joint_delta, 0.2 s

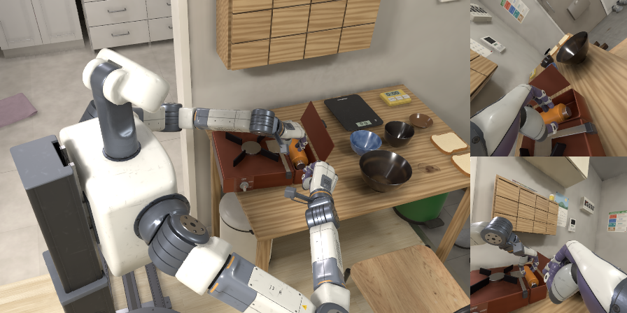R joints 54 51 -71 109 -142 3 -120, 562 -33 226, 19 79 -58, 72 28 63, 0, tips 21 44 81, 17 47 124, 6 43 74, -10 40 66, -22 39 60. L joints 52 30 -57 97 18 -76 45, 658 148 130, 20 16 -97, -98 10 -19, 27, tips 15 -26 124, 24 -68 125, 6 -68 125, -10 -40 66, -22 -39 59. Torso joints 635. Base. Camera -155 -775 1177, 40 63 -67, 86 -52 2

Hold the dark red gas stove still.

R458422498434460475463500t500500500i500501500m500500501r500500500l500500500 L457538537544502534576500t500500500i500500500m500500500r500500500l500500500 B500500500
